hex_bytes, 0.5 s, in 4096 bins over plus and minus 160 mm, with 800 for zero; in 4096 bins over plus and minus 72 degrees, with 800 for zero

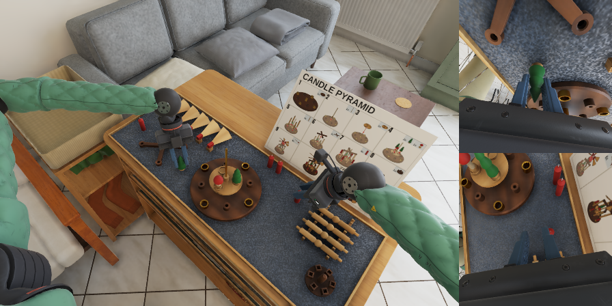R 215 692 402, -40 84 37, 67 -1 75, 24. L -150 760 549, 14 91 -38, 94 0 34, 23. Camera 1566, 1 79 61, 100 -2 0

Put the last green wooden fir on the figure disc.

3819D870D7F5930817C7D7238726F37F47FE7E7FFF
